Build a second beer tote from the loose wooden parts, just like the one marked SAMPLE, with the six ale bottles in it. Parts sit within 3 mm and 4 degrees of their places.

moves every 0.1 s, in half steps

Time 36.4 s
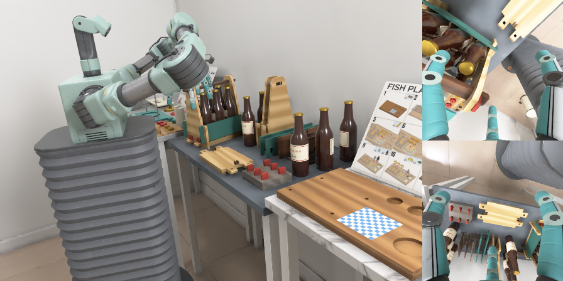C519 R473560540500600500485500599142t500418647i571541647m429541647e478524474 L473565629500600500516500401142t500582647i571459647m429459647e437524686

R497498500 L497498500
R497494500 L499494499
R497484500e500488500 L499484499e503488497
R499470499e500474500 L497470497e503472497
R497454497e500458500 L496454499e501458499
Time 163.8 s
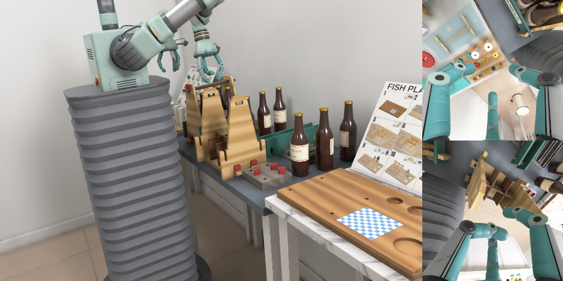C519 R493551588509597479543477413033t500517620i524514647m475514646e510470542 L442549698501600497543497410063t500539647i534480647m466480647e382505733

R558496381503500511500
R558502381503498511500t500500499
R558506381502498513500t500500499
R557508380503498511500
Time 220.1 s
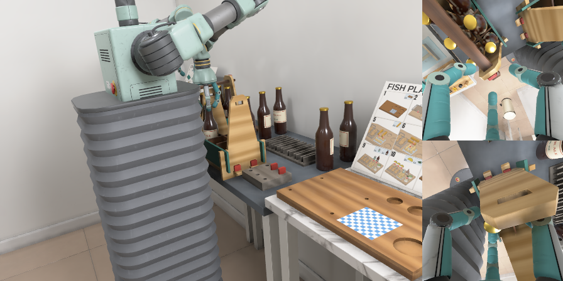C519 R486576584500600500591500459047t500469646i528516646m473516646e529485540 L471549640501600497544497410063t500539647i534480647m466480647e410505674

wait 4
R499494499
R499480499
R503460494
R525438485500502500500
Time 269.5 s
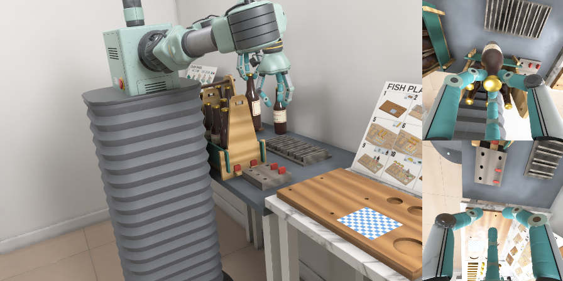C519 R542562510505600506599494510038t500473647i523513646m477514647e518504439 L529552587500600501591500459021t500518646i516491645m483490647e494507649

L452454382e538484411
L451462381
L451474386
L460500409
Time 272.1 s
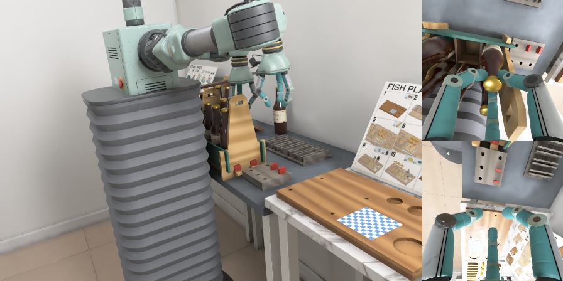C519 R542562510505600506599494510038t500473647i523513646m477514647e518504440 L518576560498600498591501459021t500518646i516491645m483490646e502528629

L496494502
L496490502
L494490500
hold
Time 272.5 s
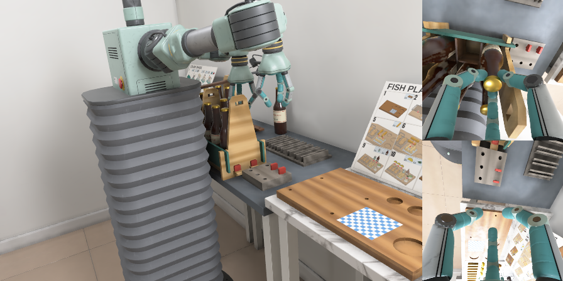C519 R542562510505600506599494510038t500473647i523513646m477514647e518504440 L518576560498600498591501459021t500518646i516491645m483491647e502527629

L496496499
L496500499
hold
L496498502
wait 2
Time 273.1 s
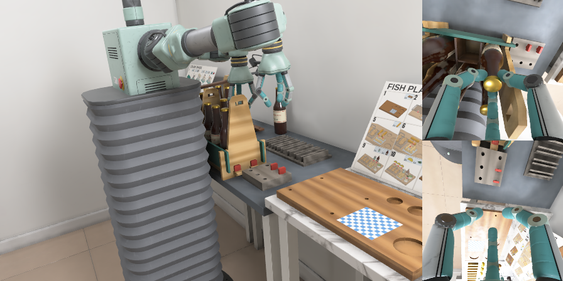C519 R542562510505600506599494510038t500473647i523513646m477514647e518504440 L518576560498600498591501459021t500518646i516490645m483491647e502528628

L497502500t500485493i482510490m520513488
Lt500501500i499500500m501500500
Lt500502500i501499500m499499500
Lt500503500i502499500m498499500
Lt500503500i503499500m497499500
Lt500508500i507496500m493496500
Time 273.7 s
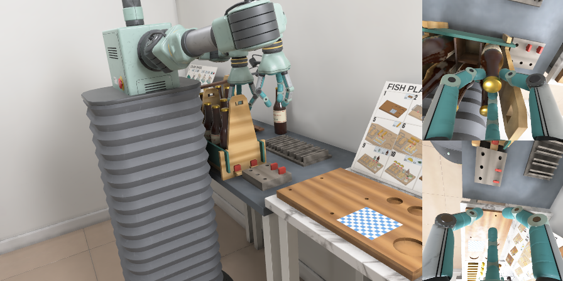C519 R542562510505600506599494510038t500473647i523513646m477514647e518504440 L518576560498600498591501459029t500522646i519489646m480489647e502528628

Lt500510500i511494500m491495499
L496496502i508496500
Lm496498500
hold
hold
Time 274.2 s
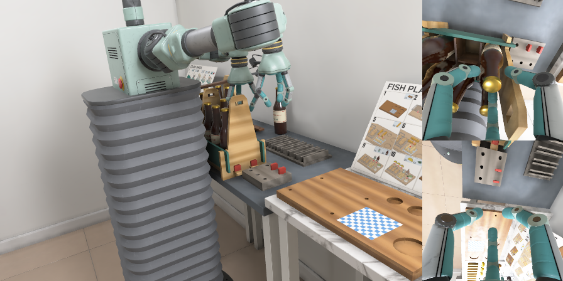C519 R542562510505600506599494510038t500473647i523513646m477514647e518504440 L518576560498600498591501459048t500531646i528484646m472484647e502528628

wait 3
L496488502
L496472502
L500454508499494499500t500501501
L505440521499482499500
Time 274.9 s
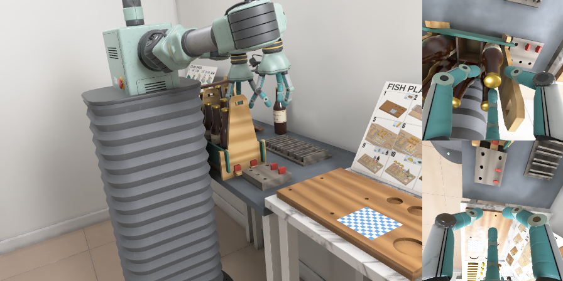C519 R542562510505600506599494510038t500473647i523513646m477514647e518504440 L518572560498600497592501460048t500532646i528484646m472484647e502525629

L512442539501470499500
L518456553503462500500
L524476562503460500500
L528488566501458499500
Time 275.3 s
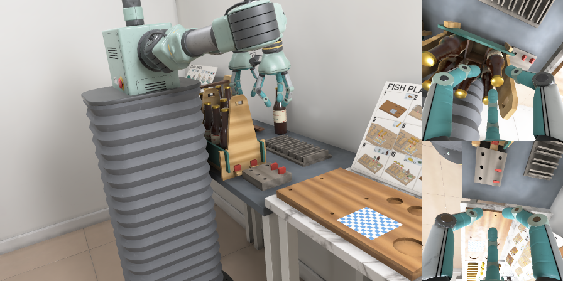C519 R541562510505600506599494510038t500473647i523513646m477514647e518504440 L521564568499600498598501480049t500532647i528484646m472484647e501520635

L531496569501456499500
L533502570501456499500e484514540
L533506570501456499500
L534506569503456497500
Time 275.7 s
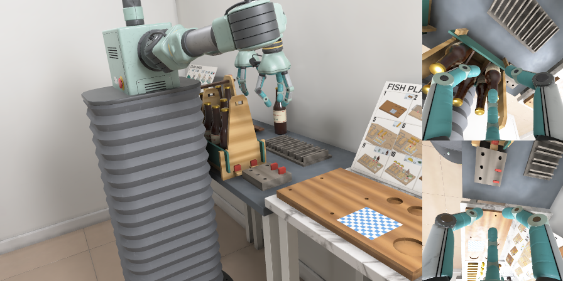C519 R542562510505600506599494510038t500473647i523513646m477514647e518504439 L528565581500600498600500507049t500532647i528484646m472484647e498521643

L534506569503456497500
L534508569501458499500e484496534
L535508570500458497500e482494536
L535508573500456497500
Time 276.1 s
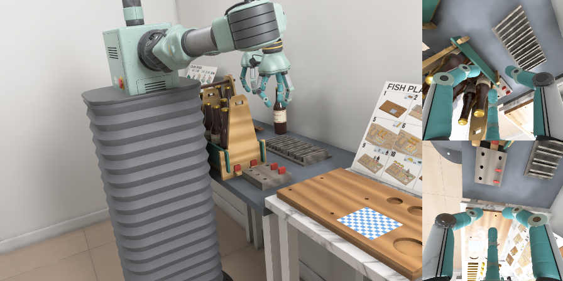C519 R542562510505600506599494510038t500473647i523513646m477514647e518504439 L535567593501600500594499534049t500532647i528484646m472484647e494521650

L534506571500456497500
L535506570501456496500
L535506570501458496500
L535506570500458497500
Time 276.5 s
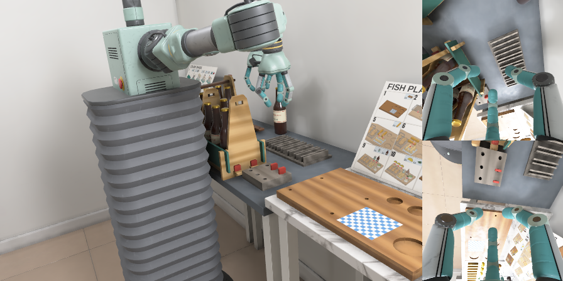C519 R542562510505600506599494510038t500473647i523513646m477514647e518504439 L542568606503600500581497559049t500532647i528484646m472484647e491522655

L534504571500456497500e492496514
L534502571500456497500e495490511
L535500570500456497500e495492509
L535502570500456497500e497504503
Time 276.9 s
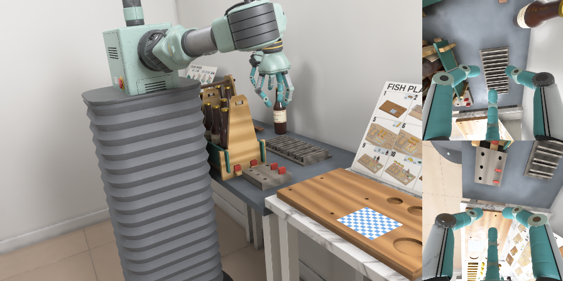C519 R542562510505600506599494510038t500473647i523513646m477514647e518504439 L549569617504600501564497577049t500532647i528484646m472484647e490521658

L537502571501456496500e496504502
L534502571501458496500e500494500
L534500571498458496500e501490499
L533500570498458496500e507492493
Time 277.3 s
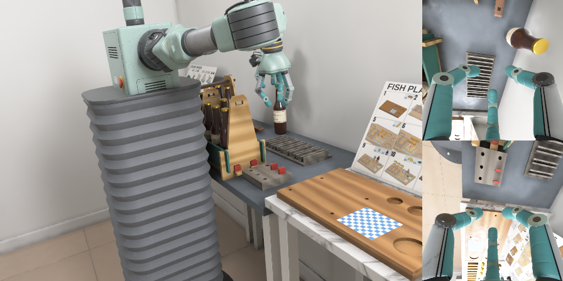C519 R542562510505600506599494510038t500473647i523513646m477514647e518504439 L557570632505600502538496592049t500532647i528484646m472484647e489521659

L534500569498456496500
L534500569500456494500
L531500566500456494500
L528500563498458496500
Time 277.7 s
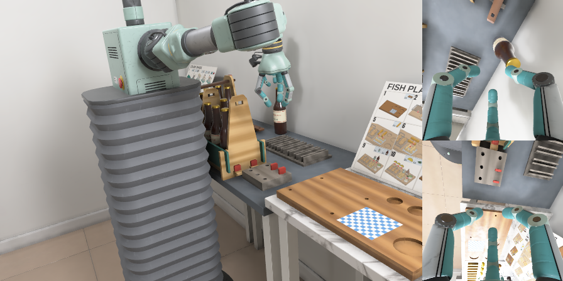C519 R542562510505600506599494510038t500473647i523513646m477514647e518504439 L564571645507600503511496599049t500532647i528484646m472484647e490520657

L522500555500464497500
L518500542500472497500e515488473
L509500528500480497500e510488481
L502498513
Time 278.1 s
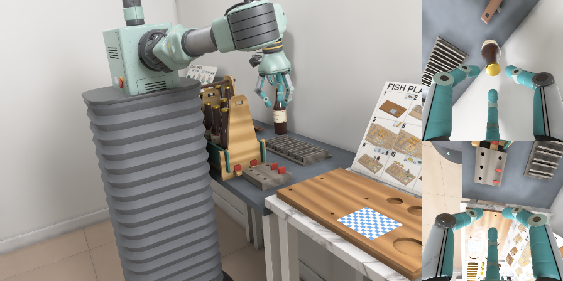C519 R542562510505600506599494510038t500473647i523513646m477514647e518504439 L568571652507600504493497600049t500532647i528484646m472484647e492518654

hold
hold
hold
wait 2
L493498502
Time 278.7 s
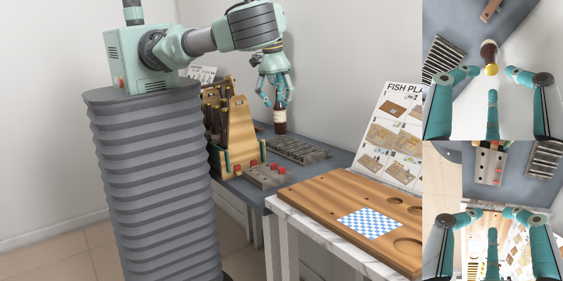C519 R542562510505600506599494510038t500473647i523513646m477514647e518504439 L568571653508600504490497599049t500532647i528484646m472484647e492518654

hold
hold
hold
L494514500
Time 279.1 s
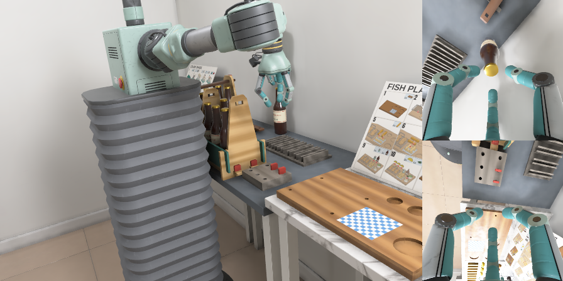C519 R542562510505600506599494510038t500473647i523513646m477514647e518504439 L568572654508600504490497599049t500532647i528484646m472484647e492518654

L493532499
L493542499
L494540500
L496532499
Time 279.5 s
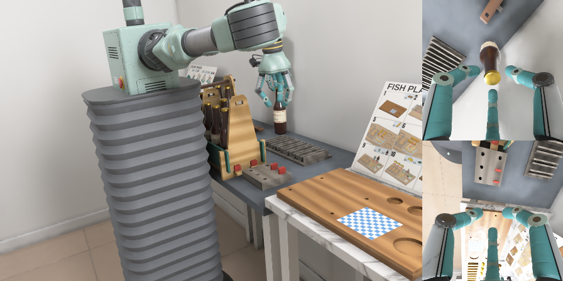C519 R542562510505600506599494510038t500473647i523513646m477514647e518504439 L568579653508600504490497599049t500532647i528484646m472484647e492522654

L496528499
L496516499
hold
hold
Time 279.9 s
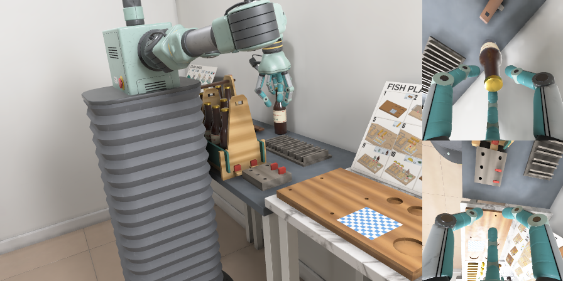C519 R542562510505600506599494510038t500473647i523513646m477514647e518504439 L568582653508600504490497599049t500532647i528484646m472484647e492524654

hold
Lt500495500i497501501m504502500
Lt500494500i497502501m505502500
Lt500494500i496502501m505502500
Lt500494500i495503500m505503500
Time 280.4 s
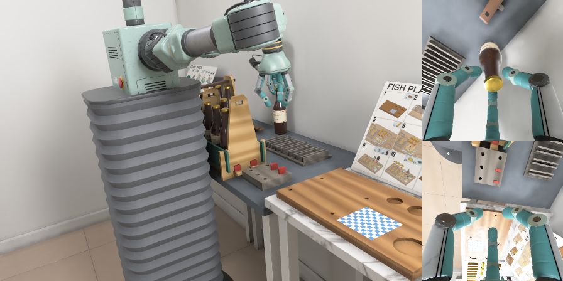C519 R542562510505600506599494510038t500473647i523513646m477514647e518504439 L568582653508600504490497599039t500526647i525486647m476486647e492524654

Lt500494500i495503500m505503500
Lt500494500i495503500m505503500
Lt500494500i495503500m505503500
Lt500499500i495503500m505503500
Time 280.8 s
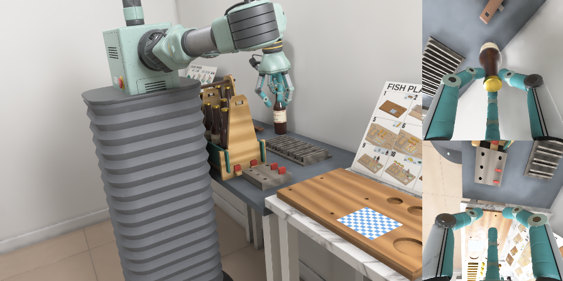C519 R542562510505600506599494510038t500473647i523513646m477514647e518504439 L568582653508600504490497599027t500520647i519489647m481489647e492524654

Li494503499m502501499
Lt500497499i498501499m502501499
Lt500484493i485508491m516509491
Lt500476487i475514483m527515483
Lt500476487i474516482m528516482
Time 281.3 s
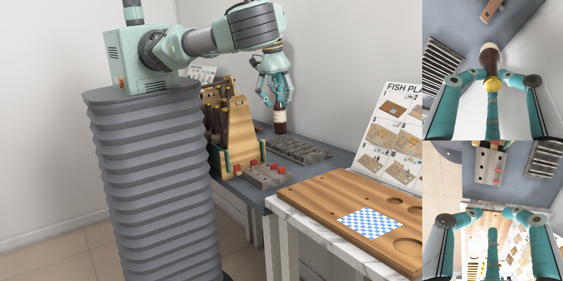C519 R542562510505600506599494510038t500473647i523513646m477514647e518504439 L568582653508600504490497599022t500518646i517490646m483490646e492524654

Lm527516482
Lt500478488
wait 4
L494494500
hold
hold
L494468497500502500500
L495442487500506500500
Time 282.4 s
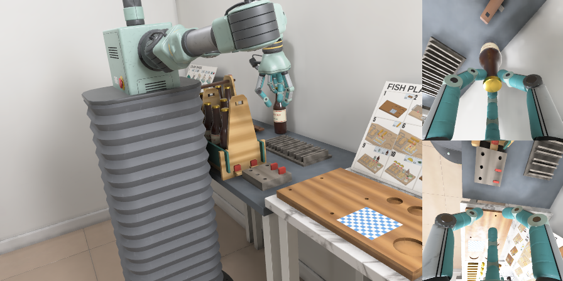C519 R542562510505600506599494510038t500473647i523513646m477514647e518504439 L567580653507600504490497599022t500518646i517490646m483490646e492524654

L495424456500516500500t500477487i473517481m528517480
L490424421500528500500t500474485i470518478m531519477
L488434394500536500500t500472483i467520474m533521473
L485442386501536501500t500470481i466521472m534522471
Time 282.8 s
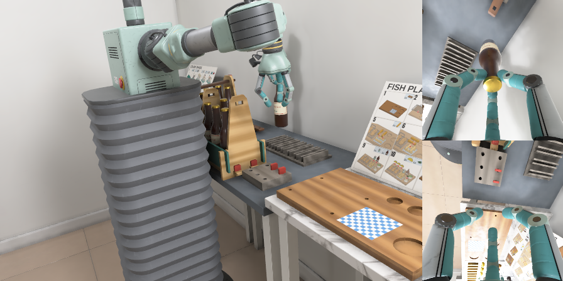C519 R541562510505600506599494510038t500473647i523513646m477514647e518504439 L567568639508600503508497600022t500518646i517490646m484490646e493517654

L479448386500536503500
L475448387499536501500m534521472
L469446390499536501500
L461446393499536501500e512478470
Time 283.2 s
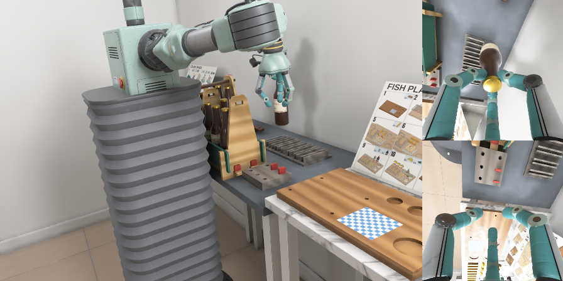C519 R542562510505600506599494510038t500473647i523513646m477514647e518504439 L563560618507600501530497595021t500518646i517490646m484490646e495511649

L453444396500536500500
L443444401499536501500
L433440408499536501500
L423442415499536501500
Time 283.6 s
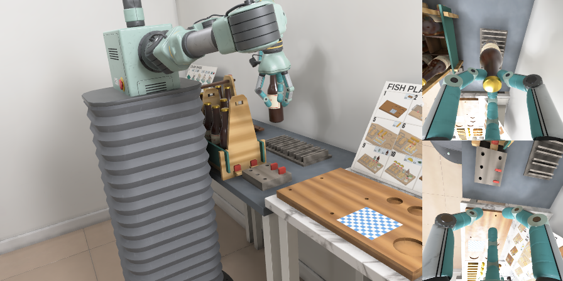C519 R542562510505600506599494510038t500473647i523513646m477514647e518505439 L553550600507600499551497586021t500517646i517490646m484490646e496506646

L414444425500536500500
L405446434500536500500
L398450441499536499500
L391458446499536501500
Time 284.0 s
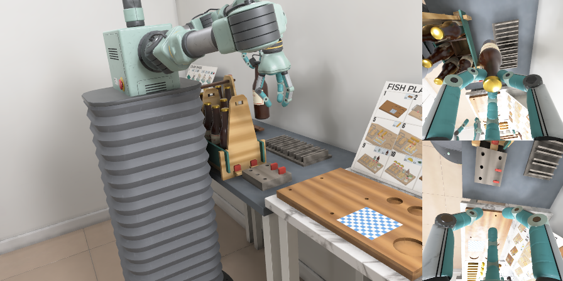C519 R542562510505600506599494510038t500473647i523513646m477514647e518504439 L536542587508600498569496572021t500517646i517490646m484490646e495501646

L387466450499536501500e500494500
L386478454499536501500
L390508458499538501500
L402538467500538500500
